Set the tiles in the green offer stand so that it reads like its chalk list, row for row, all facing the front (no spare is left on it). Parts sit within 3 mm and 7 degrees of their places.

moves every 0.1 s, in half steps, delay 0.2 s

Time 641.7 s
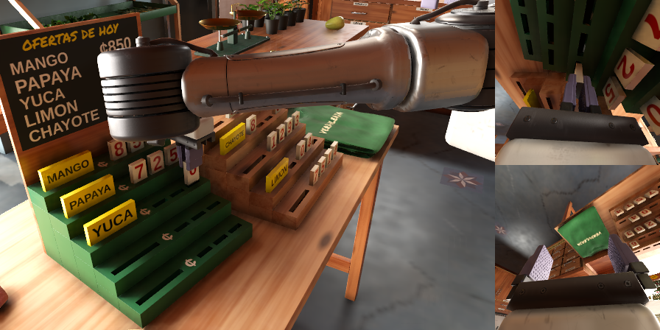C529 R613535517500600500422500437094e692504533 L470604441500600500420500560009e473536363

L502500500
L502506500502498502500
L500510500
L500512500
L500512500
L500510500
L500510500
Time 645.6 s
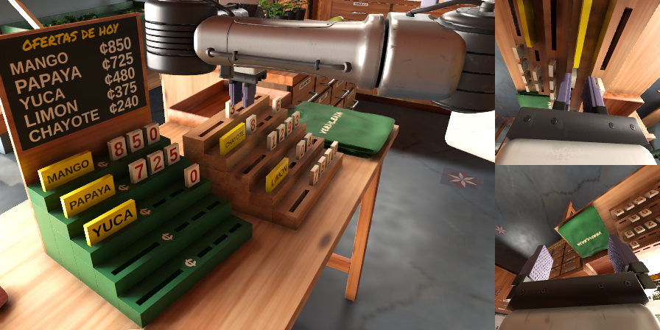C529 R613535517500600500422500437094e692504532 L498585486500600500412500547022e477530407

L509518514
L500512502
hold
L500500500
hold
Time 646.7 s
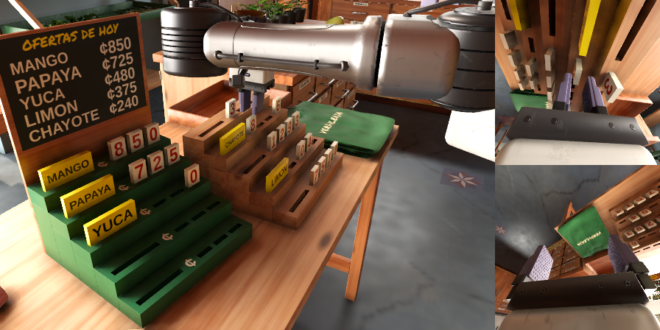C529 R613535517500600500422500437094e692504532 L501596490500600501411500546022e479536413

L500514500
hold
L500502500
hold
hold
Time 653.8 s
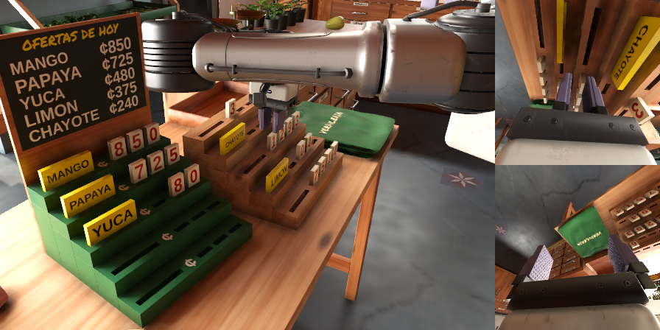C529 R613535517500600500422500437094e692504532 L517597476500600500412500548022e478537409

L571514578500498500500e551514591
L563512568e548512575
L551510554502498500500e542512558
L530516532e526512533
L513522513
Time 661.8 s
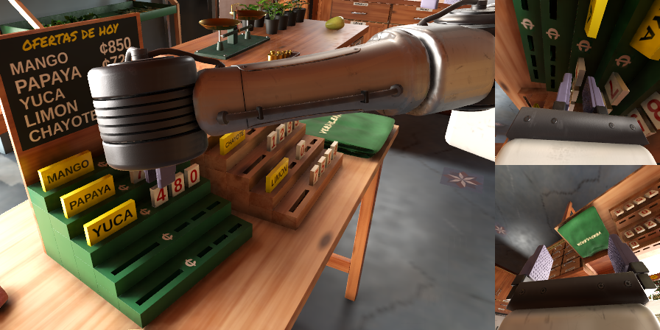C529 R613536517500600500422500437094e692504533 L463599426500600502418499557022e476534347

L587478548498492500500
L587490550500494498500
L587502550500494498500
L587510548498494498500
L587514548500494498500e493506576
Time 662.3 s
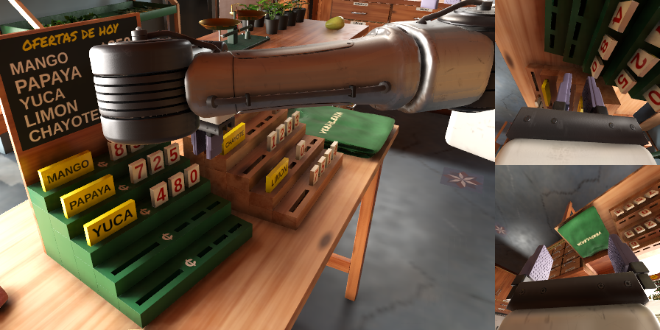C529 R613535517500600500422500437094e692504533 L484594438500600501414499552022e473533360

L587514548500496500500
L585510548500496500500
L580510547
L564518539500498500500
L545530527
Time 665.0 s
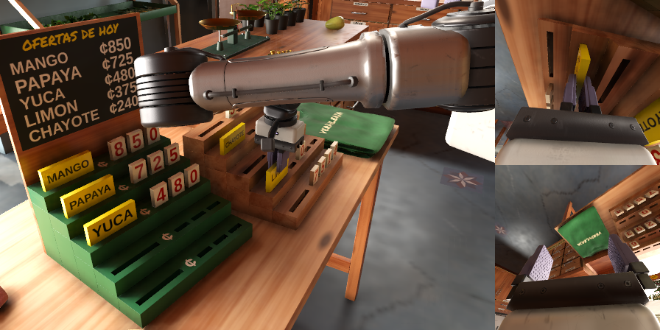C529 R613535517500600500422500437094e692504532 L516610456500600501411499546009e473542387

L434470435498506500500
L428486428498504500500e502480399
L428494426500504500500e508480400
L428502428500506500500
L428508428500506500500
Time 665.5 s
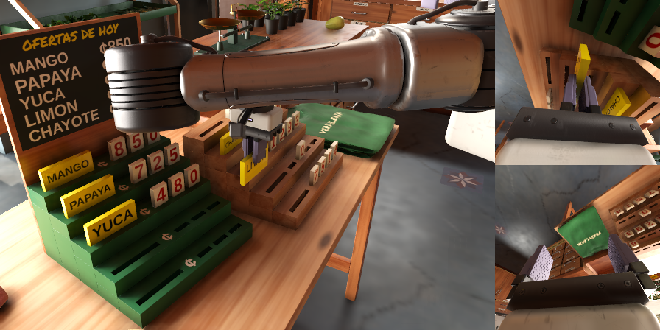C529 R613535517500600500422500437094e692504533 L499600440500600501414500550009e473535362

L426512429498504500500
L426512429498504500500
L426510429500504500500
L426510429500504500500
L426510429500506500500
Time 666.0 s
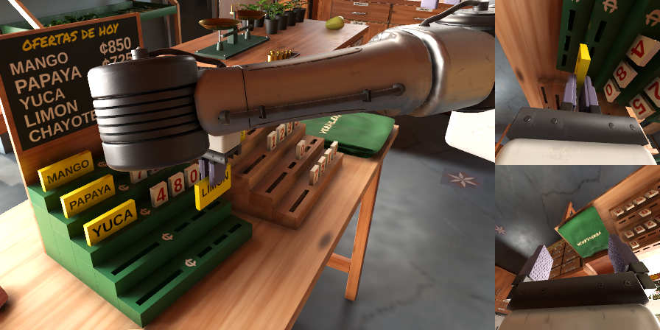C529 R613535517500600500422500437094e692504532 L479603420500600500416500555009e479534339

L427512430
L427514430500504502500
L432516433498504502500
L442518443498504500500
L455520457500504500500
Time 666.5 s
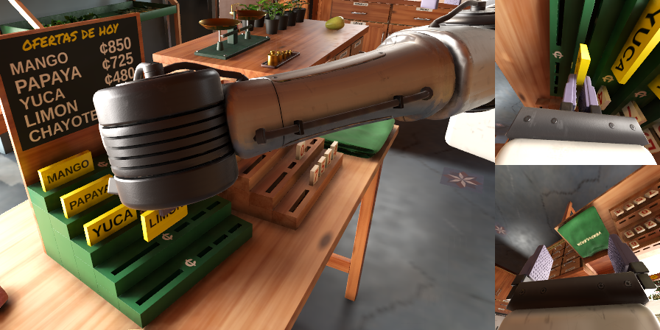C529 R613535517500600500422500437094e692504532 L459606400500600501419500558009e486533326

L474522475
L491522490
L500514498
hold
L500500500
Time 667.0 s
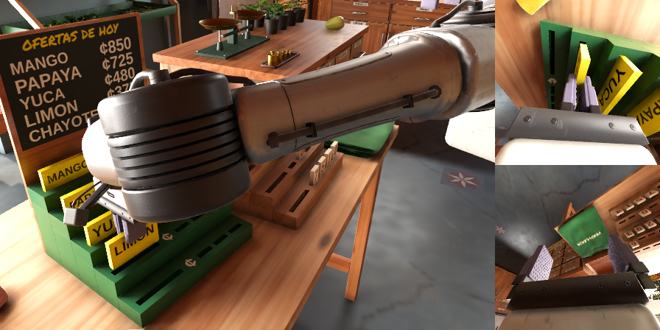C529 R613535517500600500422500437094e692504532 L451612392500600500420500560009e486534325

hold
hold
L500504502502500500500
L500508502504500499500
L502512502
L502512500
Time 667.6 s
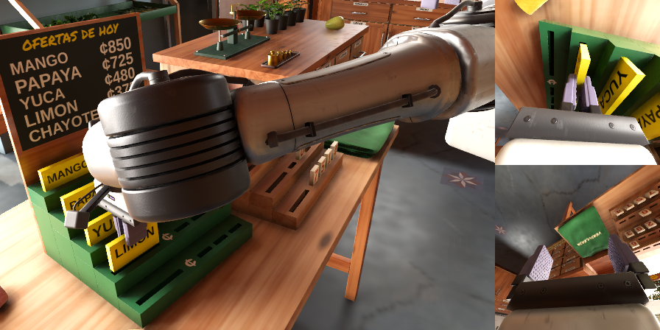C529 R613535517500600500422500437094e692504533 L451613392500600501420499560009e486534325

L500510500
L500512502
L500510502
L500510502
L500508502
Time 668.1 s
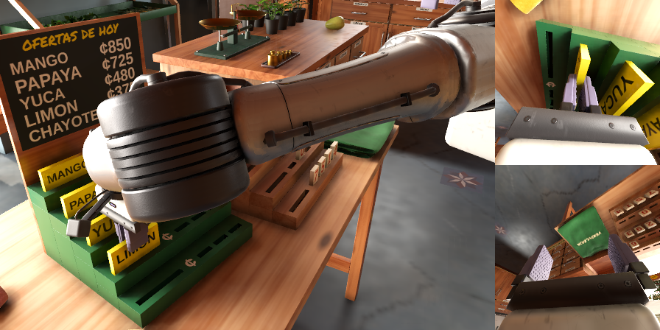C529 R613535517500600500422500437094e692504533 L451616392500600502420499560009e486534326

hold
hold
L500502502502500500513
hold
hold
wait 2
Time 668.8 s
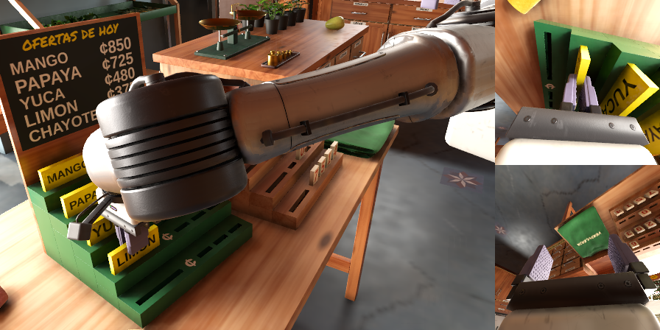C529 R613536517500600500422500437094e692504533 L451617392500600502420499560011e485534327

hold
L500498498
hold
hold
hold
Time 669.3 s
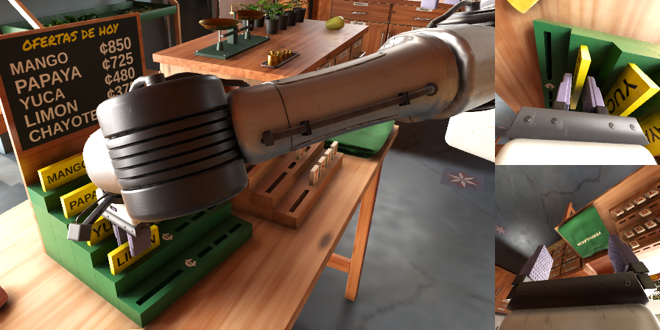C529 R613535517500600500422500437094e692504532 L451617392500600502420499560022e486534326

L502476502
L508454508
L534456531498498500500
L562466558498494500500
L578474573500494500500
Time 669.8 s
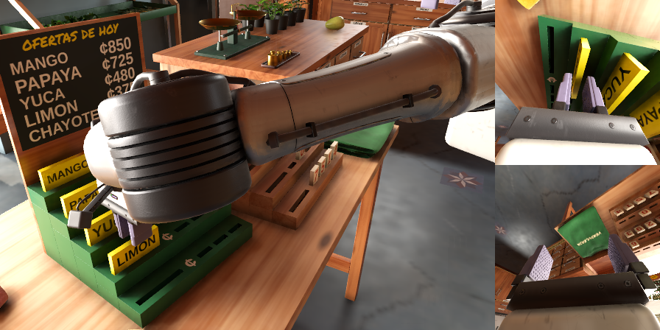C529 R613536516500600500422500437094e692504533 L454610395500600502420499559022e486533325

L580478572500494498500e478498538
L582482572500494498500e472496549
L582486574500494500500
L582492574500494500500
L582498572
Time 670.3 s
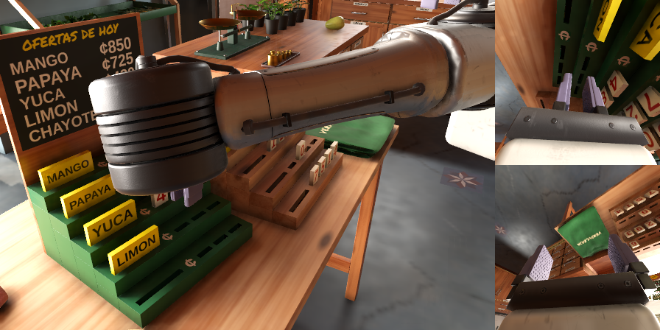C529 R613536517500600500422500437094e692504533 L476604415500600501416499554022e480534337

L580502572500496498500
L582502574500496498500
L582502574500496500500e480510601
L581500576500496500500e486510608
L579498576500496500500e493512612
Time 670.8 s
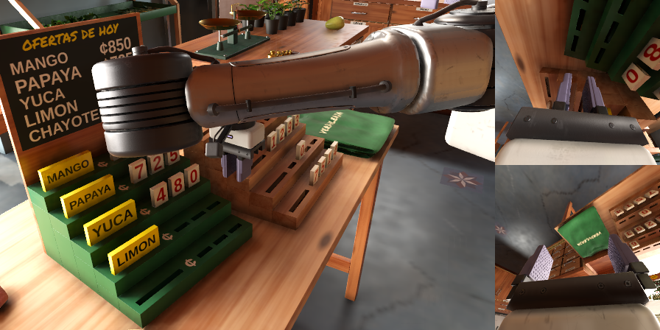C529 R613535517500600500422500437094e692504533 L499604435500600501414500551022e473537360

L581500576500496500500e499514615
L579500576e508516615
L577502577500498498500e516512615
L577506577500498498500
L577510577500498500500
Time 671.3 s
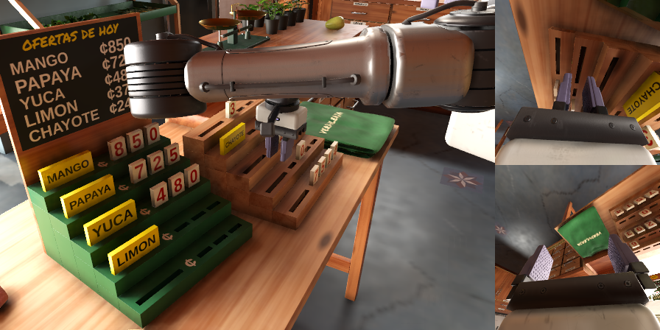C529 R613535517500600500422500437094e692504532 L521604457500600500412500548022e474540392

L576516575500498500500
L574520571500498500500
L566518563
L555516553
L534520531
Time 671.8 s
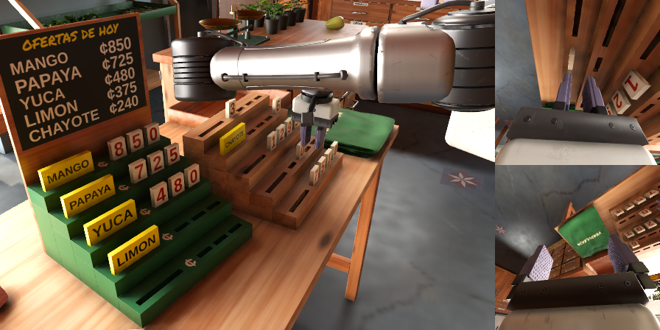C529 R613535517500600500422500437094e692504533 L541608477500600499412500547022e484547420

L513522513
L503514503
L500504500
hold
hold
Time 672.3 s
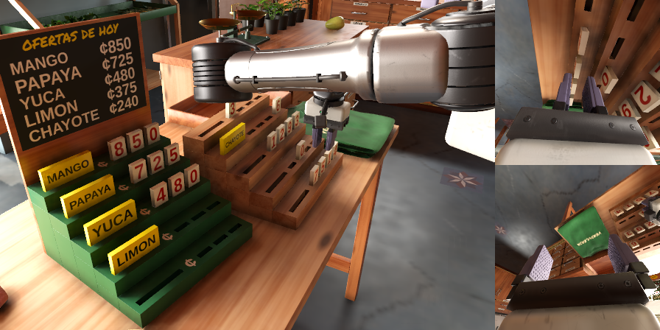C529 R613535517500600500422500437094e692504533 L545612481500600500412500547022e488550425

L500526498500498500500e502508500
L500550498500498498500e506522499
L500556500
L500548500500500500478
L500532500
L500516500
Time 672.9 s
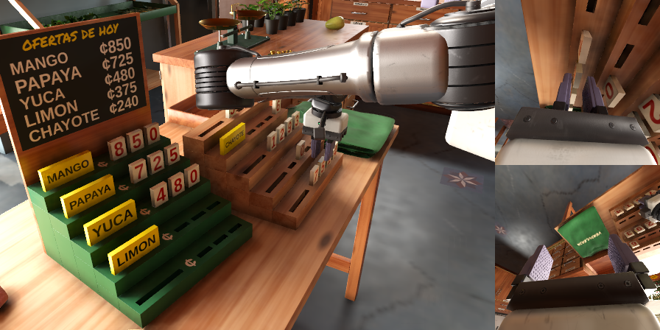C529 R613535517500600500422500437094e692504533 L545623481501600499411501546022e490555425

hold
hold
hold
hold
hold
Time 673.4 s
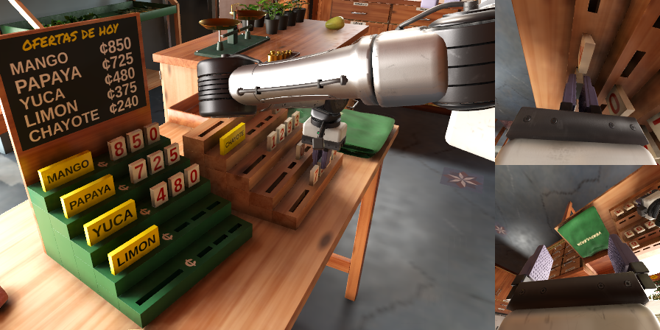C529 R613535517500600500422500437094e692504533 L545625481500600500411501546009e490556425

L500474500
L498446498
L490422490500504500500
L477410481500508500500
L457418463500508500500e461444454
L437438447500508500500e455452430
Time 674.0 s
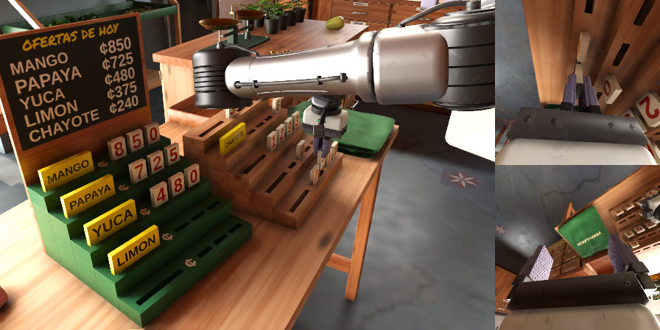C529 R613535517500600500422500437094e692504533 L544612480500600500412500548009e486548422

L424460437498506500500e453464410
L417476433498506500500e459470403
L417486431
L416492429500504500500
L416498429500506500500
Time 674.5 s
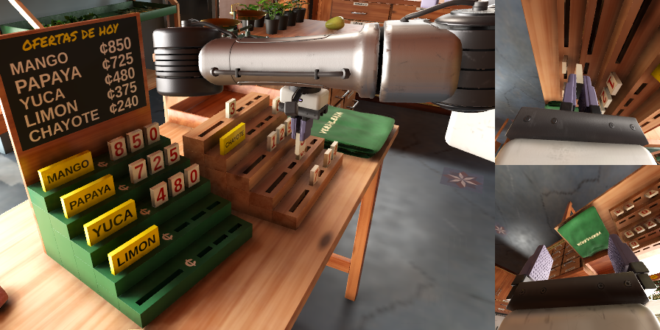C529 R613535517500600500422500437094e692504532 L525599464500600500415500553009e475538397

L416504429500506500500
L415512433
L414518437498504500500
L411528444e505492421
L413536450500504502500
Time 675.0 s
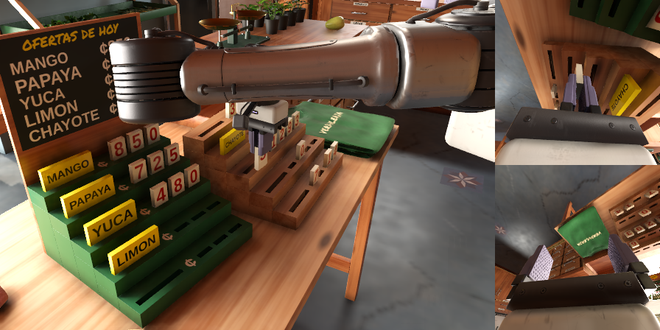C529 R613535517500600500422500437094e692504532 L502600445501600500418501557009e472537368

L425536460500504502500
L443536468
L467534481
L488528492
L498516500500502500500
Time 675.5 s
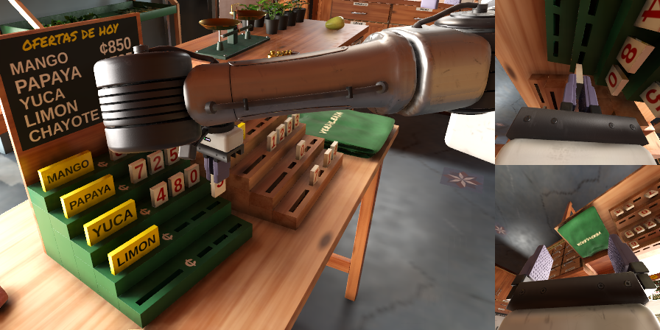C529 R613535517500600500422500437094e692504532 L482609433500600500419500559009e474538356

L500506502
hold
hold
L502502500502498500500
L502506500
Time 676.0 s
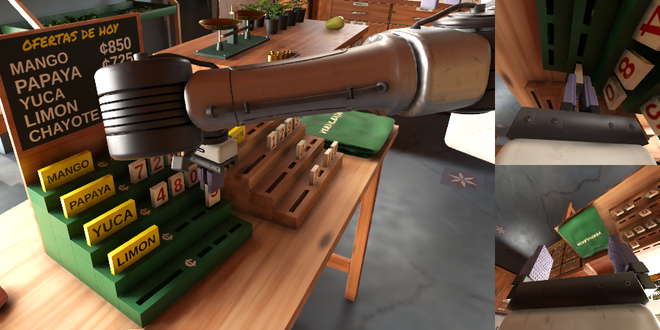C529 R613535517500600500422500437094e692504532 L481612433500600500420500560009e474538356

L500510498502498502500
L500512498
L500512500
L500510500
L500510500
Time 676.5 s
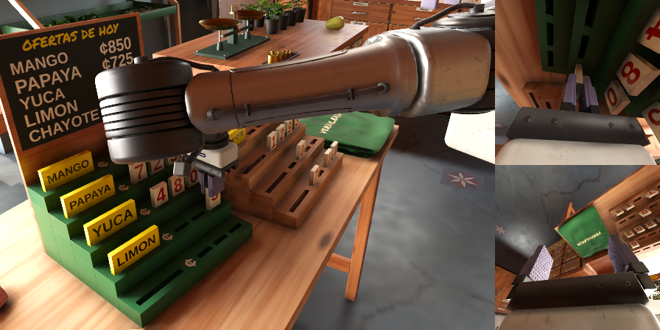C529 R613535517500600500422500437094e692504532 L482615432500600502419499559009e474539356

L500512500
L500510500
hold
hold
L500500500500500500513
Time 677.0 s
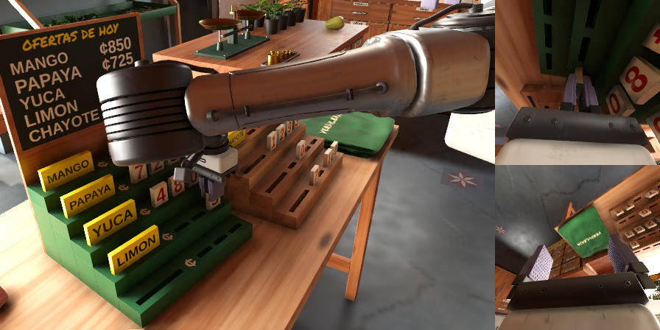C529 R613535517500600500422500437094e692504532 L482617432500600501419499559009e474540356

hold
hold
hold
hold
hold
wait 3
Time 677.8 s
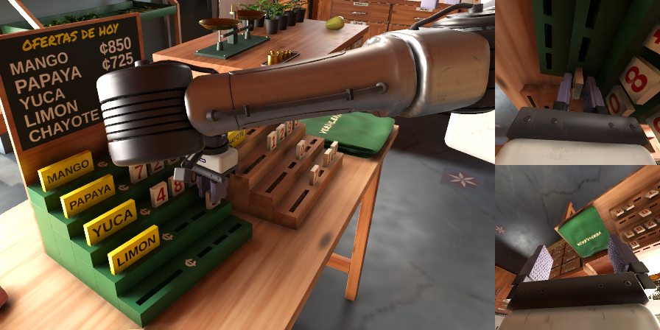C529 R613535517500600500422500437094e692504532 L482617432500600501419499559022e474540356

hold
hold
Re500492502 L502476502e498482498
L510452506500498500500
L536446525500496500500
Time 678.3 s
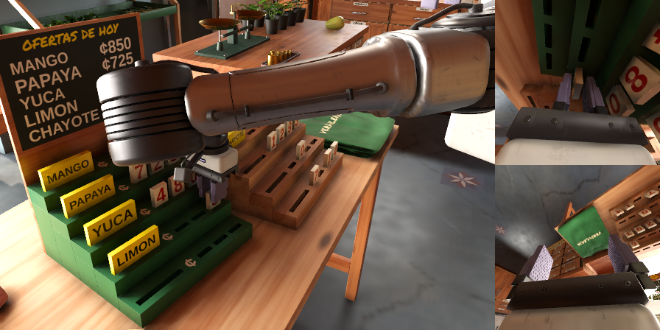C529 R613535517500600500422500437094e692504533 L482615432500600501419499559022e474539356

L569456544500494498500
L587468556500492500500
L589484560498492500500
L592496561498492498500e495508595
L594506563500492498500
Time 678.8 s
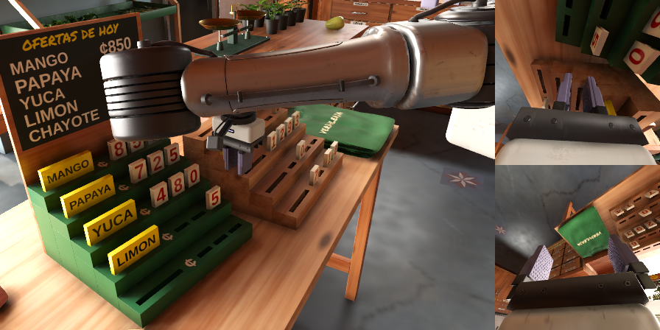C529 R613535517500600500422500437094e692504533 L499605444499600501416499554022e472538369

L592506561500494500500
L594506561500494500500
L594508561500494500500
L591512557500496500500e532520604
L579514548500496498500e532516587
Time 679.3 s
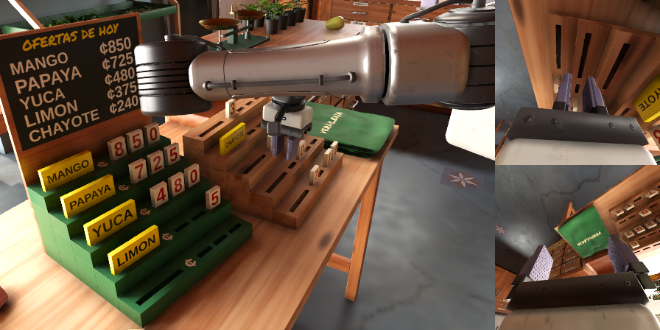C529 R613535517500600500422500437094e692504533 L525606461499600500413499548022e476543398

L562518537
L538522522500498500500
L517522511
L505514503
hold
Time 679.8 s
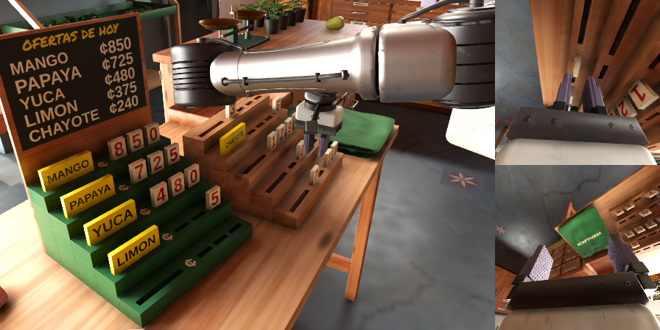C529 R613535517500600500422500437094e692504533 L540611470500600500411500546022e482548414

hold
hold
L498526500
L498550498
L500556498
L500548500500500498478
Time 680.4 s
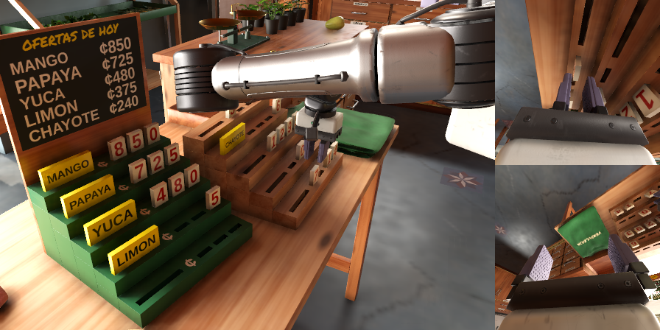C529 R613535517500600500422500437094e692504533 L539619470500600500411500546022e483552414

L500532500
L500516500
hold
hold
hold
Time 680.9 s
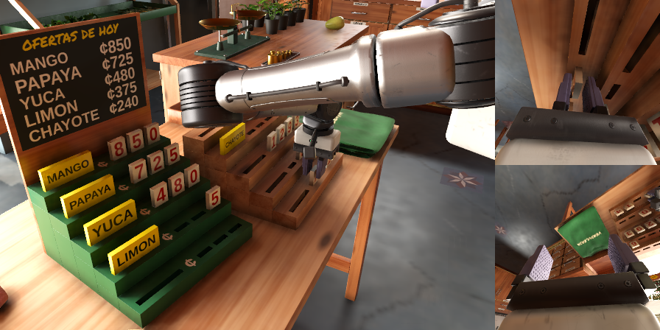C529 R613535517500600500422500437094e692504533 L539625470501600500411501546016e484556414

hold
hold
hold
L500478500
L500454498
L492432483500502502500
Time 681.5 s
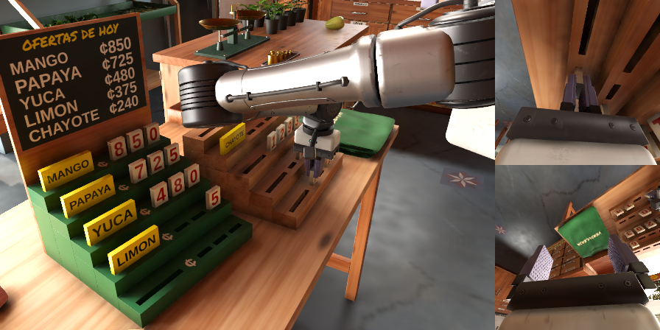C529 R613535517500600500422500437094e692504533 L540623470501600500411501546009e484555414

L483422463500506500500e472446467
L471428443500508500500
L457440430500506500500
L448452426500506500500
L440462427498506500500
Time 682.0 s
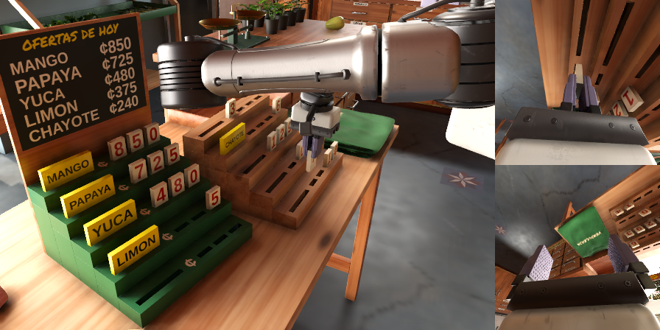C529 R613535517500600500422500437094e692504533 L533605458500600501414500550009e476543401

L431472432498506500500
L424482437500506500500
L419492440500506500500
L415502443498506500500e504482399
L415508443e509484404
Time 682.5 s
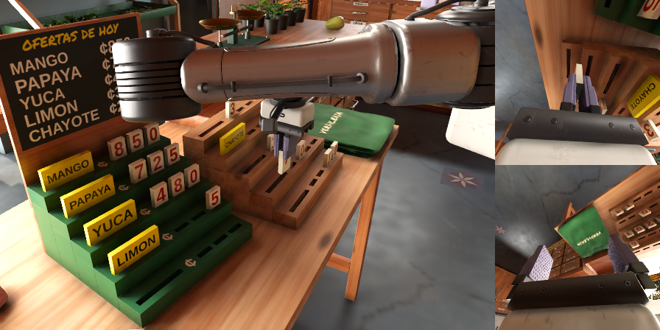C529 R613535517500600500422500437094e692504533 L514598440501600501417500555009e472536371

L414510446500504502500e514490409
L412510448e518496416
L411512452500502500500e519494428
L410520465500502500500e514494452
L413528477500504500500
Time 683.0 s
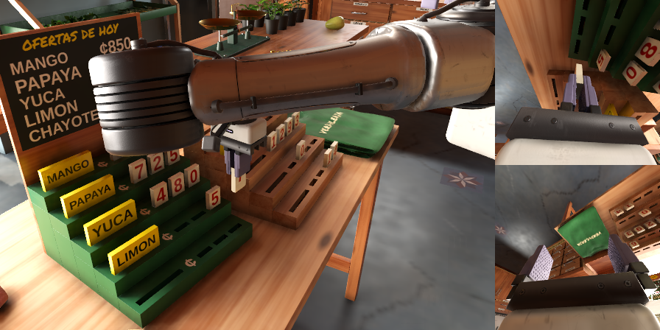C529 R613535517500600500422500437094e692503533 L490600425500600500419500558009e476534347

L433538493
L458544505
L482540510
L495528505
L500514500500500502500
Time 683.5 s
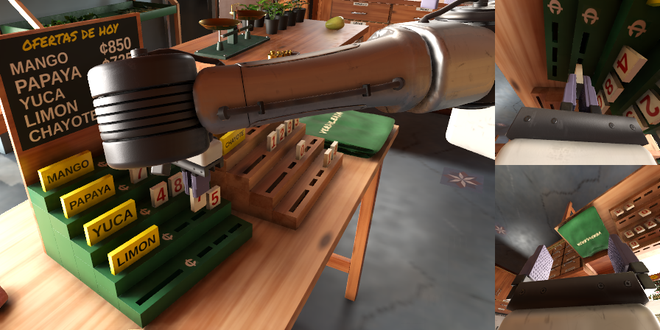C529 R613535517500600500422500437094e692504533 L475610423501600500420501560009e476535347

hold
hold
L500500500
hold
L500504500
L500508502502500500500
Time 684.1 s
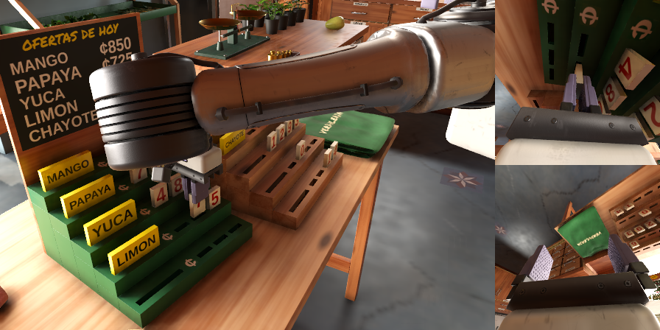C529 R613535517500600500422500437094e692504533 L475612423500600500420500560009e476536347

L502512502
L500512500
L500512500
L500512500
L500510500
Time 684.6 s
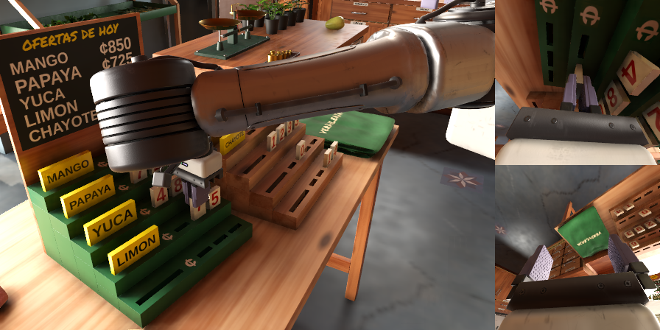C529 R613535517500600500422500437094e692504533 L475615423500600501420499560009e476537348

L500510500
hold
L500502500
hold
hold
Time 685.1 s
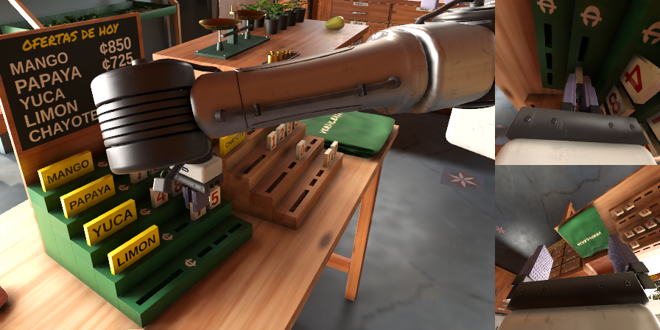C529 R613535517500600500422500437094e692504533 L475617423500600501420499560009e476538348

L500500500500500500513
hold
hold
hold
hold
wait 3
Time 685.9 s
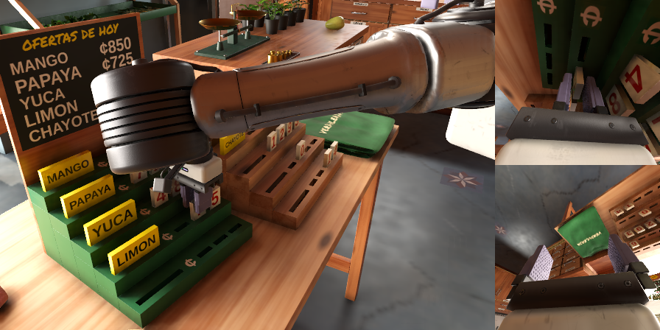C529 R613535517500600500422500437094e692504533 L475617423500600501420499560022e476538348

hold
hold
hold
hold
hold
